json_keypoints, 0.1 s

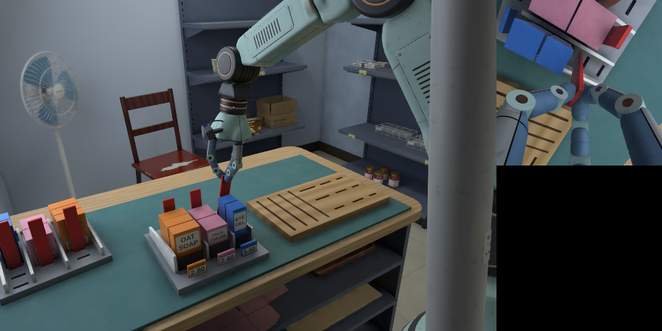R 475 144 1021, 2 17 -98, 100 -6 1, 1, tips 0 -12 146, 5 4 145, -5 4 144. Base. Camera -195 536 1378, 76 -52 -40, -57 -82 -3
{"arm": {"points": [472.8, 122.8, 1139.5, 464.5, 144.1, 1021.2, 485.3, 142.9, 1021.4], "thumb": [0.0, -11.8, 145.8], "index": [5.2, 3.9, 145.1], "middle": [-5.4, 4.2, 144.5]}, "base": [0.0, 0.0, 0.000]}

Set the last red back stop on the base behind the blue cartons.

{"arm": {"points": [470.5, 122.9, 1137.4, 452.1, 145.2, 1019.3, 491.2, 142.9, 1019.3], "thumb": [0.0, 11.0, 131.6], "index": [-16.0, -13.9, 126.1], "middle": [18.1, -10.7, 124.6]}, "base": [-0.1, 0.0, 0.000]}
